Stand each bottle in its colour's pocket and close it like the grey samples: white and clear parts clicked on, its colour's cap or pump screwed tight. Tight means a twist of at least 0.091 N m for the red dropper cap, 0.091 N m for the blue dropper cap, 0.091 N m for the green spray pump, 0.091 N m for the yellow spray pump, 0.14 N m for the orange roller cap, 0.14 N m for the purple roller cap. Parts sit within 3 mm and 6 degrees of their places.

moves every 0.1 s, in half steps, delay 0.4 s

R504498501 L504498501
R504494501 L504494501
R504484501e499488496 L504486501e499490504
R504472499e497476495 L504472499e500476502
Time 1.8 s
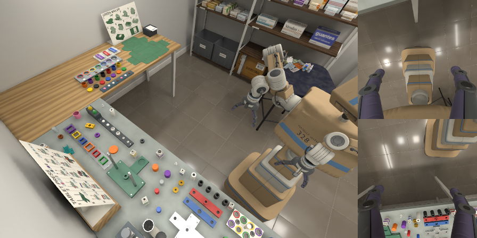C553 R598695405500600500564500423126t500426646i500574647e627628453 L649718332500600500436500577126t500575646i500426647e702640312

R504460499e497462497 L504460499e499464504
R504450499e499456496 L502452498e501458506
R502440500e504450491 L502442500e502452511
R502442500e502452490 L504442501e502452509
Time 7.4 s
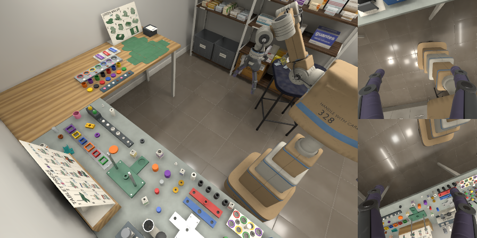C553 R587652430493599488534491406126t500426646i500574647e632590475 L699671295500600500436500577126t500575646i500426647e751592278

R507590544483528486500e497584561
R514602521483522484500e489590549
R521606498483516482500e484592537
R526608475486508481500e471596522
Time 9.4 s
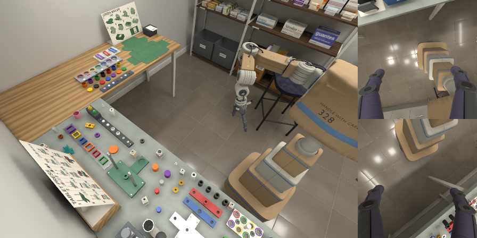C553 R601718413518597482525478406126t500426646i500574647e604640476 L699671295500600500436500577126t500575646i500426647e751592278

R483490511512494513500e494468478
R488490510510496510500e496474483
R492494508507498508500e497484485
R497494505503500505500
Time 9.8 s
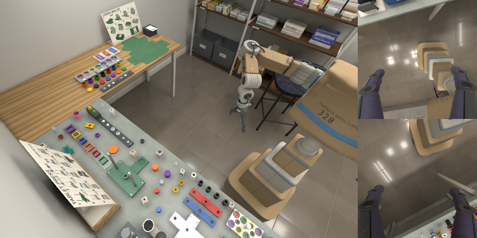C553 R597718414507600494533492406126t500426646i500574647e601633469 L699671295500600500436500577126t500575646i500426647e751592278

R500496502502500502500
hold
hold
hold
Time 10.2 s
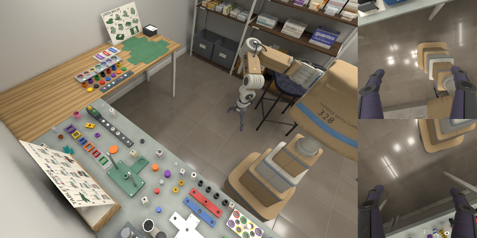C553 R594717416501600500536499407126t500426646i500574647e600628465 L699671295500600500436500577126t500575646i500426647e751592278

hold
hold
R506494499
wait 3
B501498501
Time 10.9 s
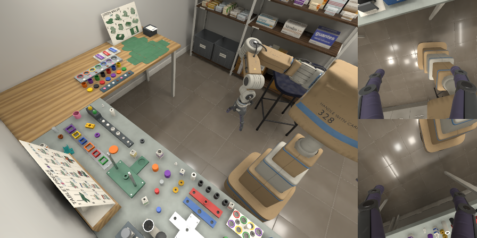C553 R594717416500600500536500407126t500426646i500574647e600628465 L699671295500600500436500577126t500575646i500426647e751592278

B504492506
B509482513
B514471520
B519461526
B524453532
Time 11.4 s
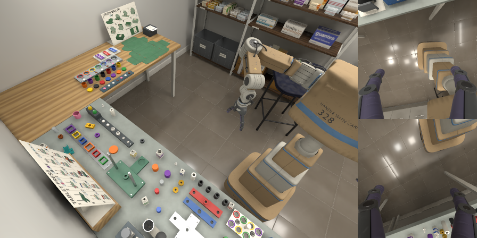C553 R595717416500600500536500407126t500426646i500574647e600628465 L699671295500600500436500577126t500575646i500426647e751592278

B527447537
B530442541
B532439543
B533438543
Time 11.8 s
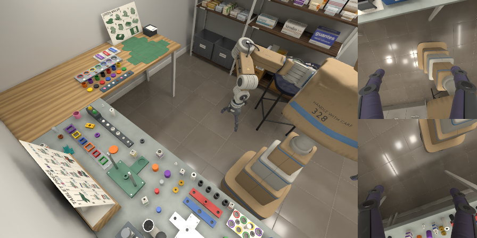C553 R580716414500600500542500409126t500426646i500574647e578628463 L691671300500600500431500573126t500575646i500426647e743592288

B533438543
B531441541
B529444539
B525451534
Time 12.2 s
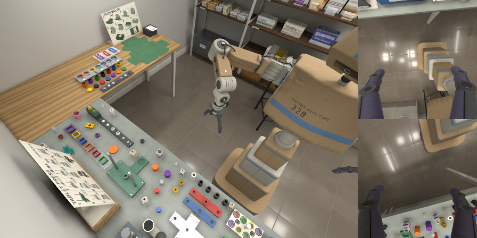C553 R556717409500600500551500414126t500426646i500574647e554628458 L679671307500600500424500565126t500575646i500426647e733592299

B521458529
B516468523
B511477516
B506488508
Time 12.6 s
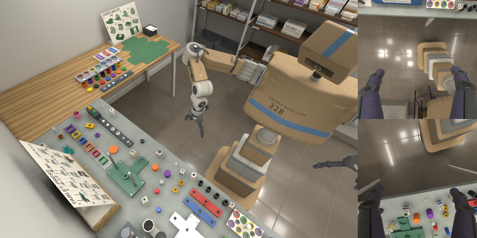C553 R528717400501600500560500420126t500426646i500574647e521628449 L662671313501600500417500556126t500575646i500426647e718592311

hold
hold
hold
hold
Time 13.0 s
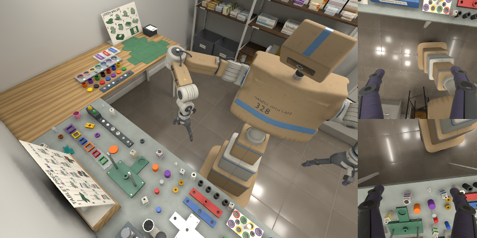C553 R513717393500600500566500425126t500426646i500574647e502628441 L653671316500600500413500550126t500575646i500426647e709592318

R498502498500502500500t500501500i500499500 L498498502
R501510478500512500500t500512500i500488500
R504520452500528500500
R506536424500552502500t500511500i500489500
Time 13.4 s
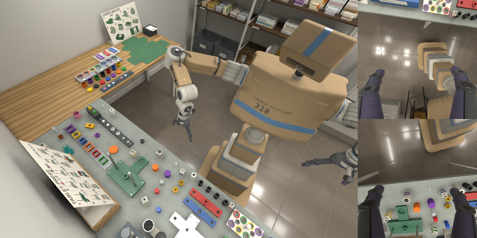C553 R513716393500600500566500425126t500426646i500574647e501628441 L653671316500600500413500550126t500575646i500426647e708592318

R506546405500570502500t500507499i500490499
R507550395500584502500t500506500i500489500
R507548395498586502500t500505500i500489500
R508548395498584502500t500506500i500488500e534536399
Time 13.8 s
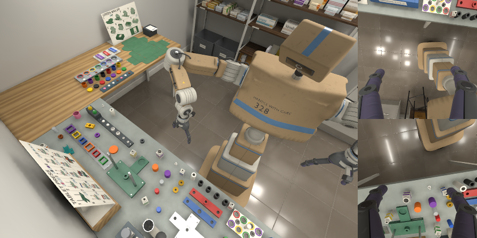C553 R513720387500600501556500417110t500436646i500563647e501628430 L653671316500600500413500550126t500575646i500426647e708592318

R506548405498576502500t500507500i500489500
R505546429498558502500t500508500i500489500
R503540460496536501500t500508500i500488500
R501524484t500508500i500488500
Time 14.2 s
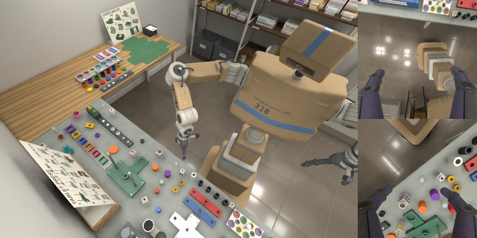C553 R513729368500600501509501400093t500443646i500553647e505633413 L653671315500600500413500550126t500575646i500426647e708592318

R501506496498506502500t500508500i500489500
Rt500508500i500495500
R502498502500500500500t500510500i500496500
Rt500512500
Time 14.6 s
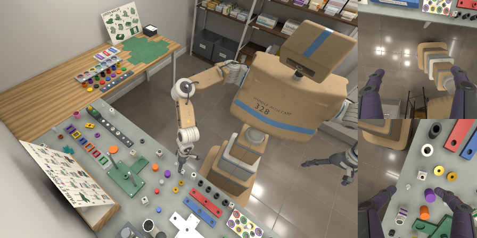C553 R514739353500600501467501405072t500452646i500540647e511641399 L653671315500600500413500550126t500575646i500426647e708592318

Rt500505499i500490498
Rt500519495i500469489
Rt500506499i500492498
R500496502t500500501i500508502
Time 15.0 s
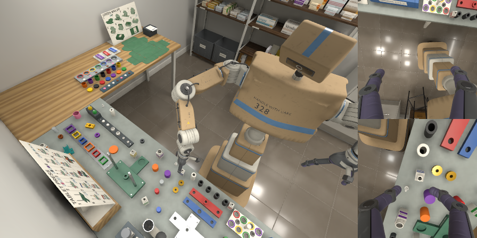C553 R514740352500600500465500406053t500462646i500531647e512642398 L653671316500600500413500550126t500575646i500426647e708592318

R499496504
R499496504
hold
hold
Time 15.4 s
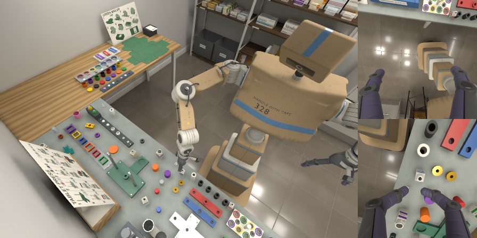C553 R514741352500600500465500406016t500478644i500511641e512643398 L653671316500600500413500550126t500575646i500426647e708592318

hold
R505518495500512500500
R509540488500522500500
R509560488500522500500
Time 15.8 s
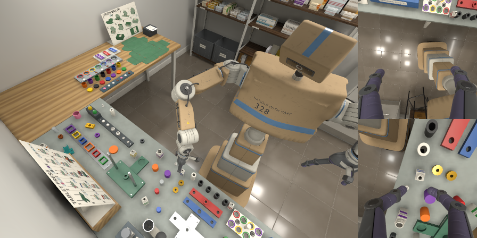C553 R514740352500600500465500406041t500471646i500528647e511642399 L653671316500600500413500550126t500575646i500426647e708592318

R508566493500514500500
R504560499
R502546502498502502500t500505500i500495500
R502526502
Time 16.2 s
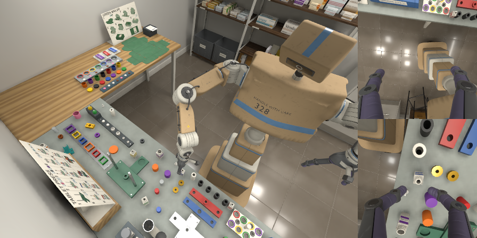C553 R515746350500600500457500410041t500471646i500528647e513646397 L653671316500600500413500550126t500575646i500426647e708592318

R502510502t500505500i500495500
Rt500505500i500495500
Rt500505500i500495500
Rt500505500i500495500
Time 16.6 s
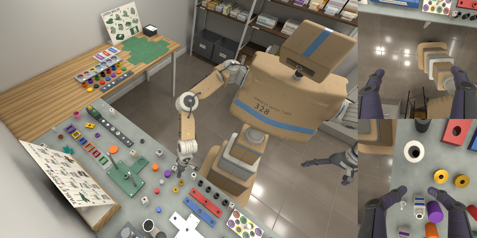C553 R515758350500600500453500412037t500473646i500527647e516655394 L653671315500600500413500550126t500575646i500426647e708592318

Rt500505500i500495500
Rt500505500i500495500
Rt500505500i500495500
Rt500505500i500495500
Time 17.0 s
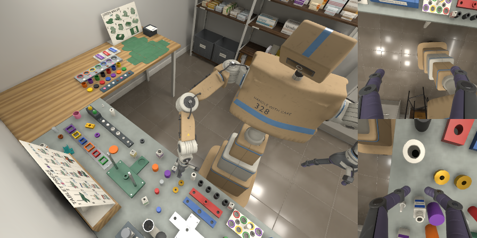C553 R515759349500600500453500412025t500479646i500521647e517656394 L653671315500600500413500550126t500575646i500426647e708592318

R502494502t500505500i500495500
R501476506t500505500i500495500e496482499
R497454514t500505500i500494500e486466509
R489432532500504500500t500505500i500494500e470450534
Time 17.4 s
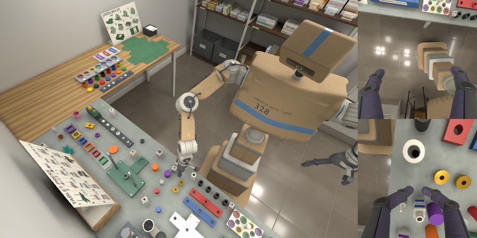C553 R515758349500600500453500412014t500485646i500515647e516656394 L653671315500600500413500550126t500575646i500426647e708592318

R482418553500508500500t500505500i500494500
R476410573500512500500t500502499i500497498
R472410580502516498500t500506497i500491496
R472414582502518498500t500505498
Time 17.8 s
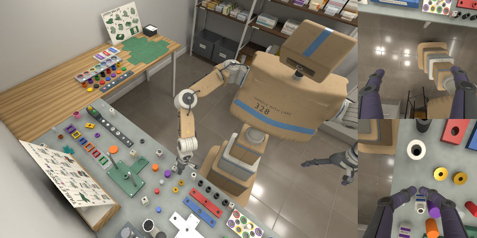C553 R514751352500600500452499412000t500492646i500509647e513649397 L653671315500600500413500550126t500575646i500426647e708592318

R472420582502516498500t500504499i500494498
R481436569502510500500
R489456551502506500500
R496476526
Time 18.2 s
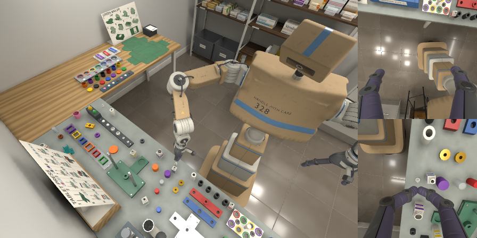C553 R510735365500600499444499417000t500494646i500507646e505641410 L653671316500600500413500550126t500575646i500426647e708592318

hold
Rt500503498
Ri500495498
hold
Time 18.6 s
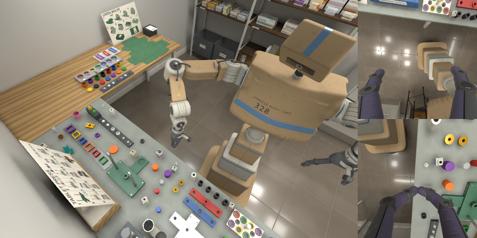C553 R506724377500600499439499421000t500494646i500507647e501635426 L653671316500600500413500550126t500575646i500426647e708592318

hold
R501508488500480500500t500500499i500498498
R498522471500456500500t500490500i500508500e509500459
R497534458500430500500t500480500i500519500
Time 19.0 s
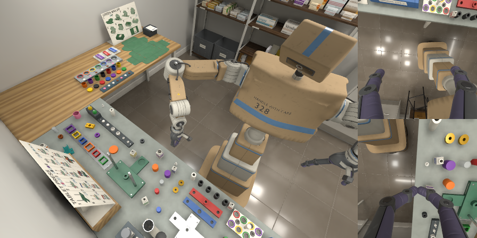C553 R506724378500600500439500421000t500494646i500507647e501634427 L653671315500600500413500550126t500575646i500426647e708592318

R498540454500414500500t500478501i500522501
R499542457500404500500t500485500
R497540458498402500500i500509500
R497538458498398500500e523512444
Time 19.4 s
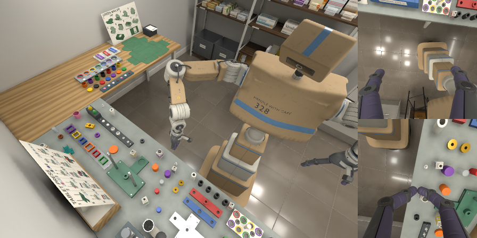C553 R505727374500600500456500410004t500489645i500509646e502635423 L653671316500600500413500550126t500575646i500426647e708592318

R495536456498400500500i500500499e525520444
R496536452498402502500e525530444
R499538457498410500500t500501500e527540451
R501538469498428500500e523538460
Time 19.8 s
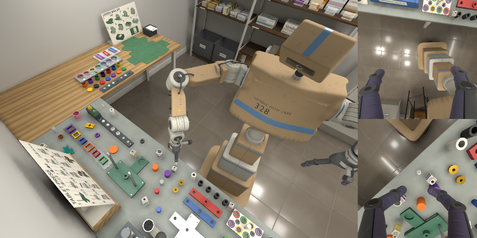C553 R504736365501600501521500402042t500471646i500529647e505638412 L653671316500600500413500550126t500575646i500426647e708592318

R501534484500450502500e520534476
R501520496500472502500e511526488
R502506500e506512493
hold
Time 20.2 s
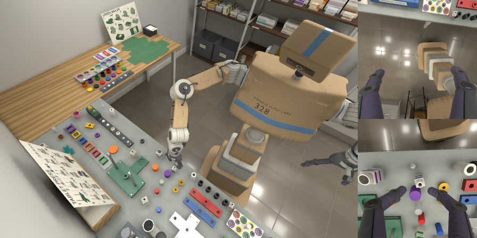C553 R503746355501600500580500440041t500471646i500528646e511645400 L653671315500600500413500550126t500575646i500426647e708592318

R502496502
hold
hold
R503518503498496500500
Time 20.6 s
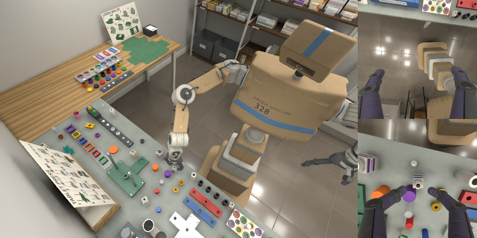C553 R503749354500600501587500450040t500471646i500528646e512648398 L653671316500600500413500550126t500575646i500426647e708592318

R505538503500492500500
R505546503500492500500
R506538501t500504500i500496500
R503524503
